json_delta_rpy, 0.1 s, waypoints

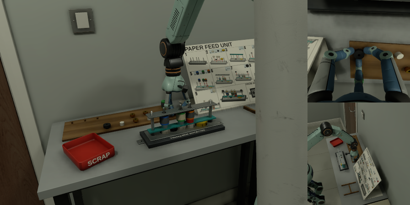R 540 20 25, 0 -1 -100, 49 87 -1, 27, tips 0 -21 146, 19 11 147, -18 10 146. Base. Camera -199 371 357, 89 -31 -34, -36 -93 -7

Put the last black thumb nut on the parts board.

{"arm": {"position": {"x": 0.0, "y": 0.0, "z": 7.2}, "rotation": {"roll": 0.0, "pitch": 0.0, "yaw": -0.3}, "grip": 0.42, "thumb": {"thumb_x": 0.0, "thumb_y": -18.6, "thumb_z": 0.0}, "index": {"index_x": 15.6, "index_y": 9.1, "index_z": 0.0}, "middle": {"middle_x": -16.5, "middle_y": 9.5, "middle_z": 0.0}}, "base": {"forward": 0.6, "left": -0.4, "turn_left": 0.0}}
